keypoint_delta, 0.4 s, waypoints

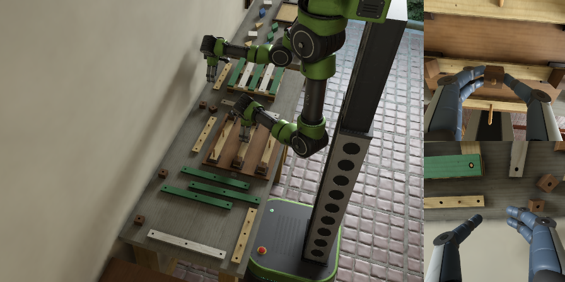R 9 1274 1764, 0 100 0, -27 0 -96, 42, tips 0 -30 145, 12 29 146, -12 29 147. L 156 1323 1382, 0 100 -4, 34 4 94, 25, tips 0 21 144, 12 -22 146, -12 -22 146. Base. Camera 2231, 0 70 71, 100 0 0

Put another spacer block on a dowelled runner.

R500500500500501504498501496t500500500i500500500m500499500 L499512500502501505499500497t500503500i500498500m500498500 B500500500
